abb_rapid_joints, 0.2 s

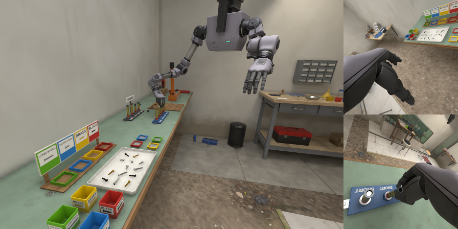R joints 9 22 71 59 -83 -95, 401 -349 92, -1 -1 -100, 13 99 -1, 11, tips 14 34 124, 22 60 125, 5 60 125, -11 40 59, -27 38 53. L joints 25 25 91 25 -79 1, 592 425 353, 0 0 -100, -100 0 0, 96, tips 15 12 123, 26 -105 124, 5 -106 125, -16 -106 122, -40 -102 103. Torso joints 717. Base. Camera 1387 642 464, -72 -63 -31, -66 75 2
T_ROB_R: MoveAbsJ [8.9,22.3,70.9,58.9,-83.1,-95.0], vmax, fine, tool0;
T_ROB_R: g_MoveTo 11.3;
T_ROB_R: Set_thumb [14.3,33.6,124.0];
T_ROB_R: Set_index [21.6,59.6,125.1];
T_ROB_R: Set_middle [5.0,60.1,124.6];
T_ROB_R: Set_ring [-11.5,40.2,58.5];
T_ROB_R: Set_little [-27.3,38.1,53.1];
T_ROB_L: MoveAbsJ [24.6,24.9,91.3,24.8,-78.8,0.6], vmax, fine, tool0;
T_ROB_L: g_MoveTo 96.0;
T_ROB_L: Set_thumb [15.0,12.0,123.1];
T_ROB_L: Set_index [25.9,-105.4,124.4];
T_ROB_L: Set_middle [5.0,-106.2,125.3];
T_ROB_L: Set_ring [-16.1,-106.3,121.7];
T_ROB_L: Set_little [-39.7,-102.0,103.2];
Set_torso [717.3];
Set_base [0.0,0.0,0.0];

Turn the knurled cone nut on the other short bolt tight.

T_ROB_R: MoveAbsJ [-2.2,24.0,83.1,58.3,-63.8,-67.0], vmax, fine, tool0;
T_ROB_R: g_MoveTo 0.0;
T_ROB_R: Set_thumb [17.3,48.6,119.0];
T_ROB_R: Set_index [20.6,51.6,123.1];
T_ROB_R: Set_middle [5.0,54.2,122.6];
T_ROB_R: Set_ring [-11.4,40.9,57.2];
T_ROB_R: Set_little [-27.2,38.6,51.7];
T_ROB_L: MoveAbsJ [24.5,24.9,91.4,24.8,-78.8,0.6], vmax, fine, tool0;
T_ROB_L: Set_thumb [15.0,11.9,123.1];
Set_base [-0.1,0.0,0.0];
